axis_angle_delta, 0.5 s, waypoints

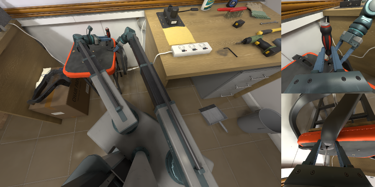R 508 692 592, -21 64 -74, -94 -35 -4, 47. L 492 728 689, 92 -21 -33, -22 -98 0, 20. Camera 11 40 1211, 36 27 -89, 59 -81 0

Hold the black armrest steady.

right position: 0.1 0.0 0.0; rotation: 0.01 0.22 -0.98 1.1; gripper: 3.8
left position: 0.0 -0.2 -0.1; rotation: 0.00 0.00 1.00 49.2; gripper: 0.0
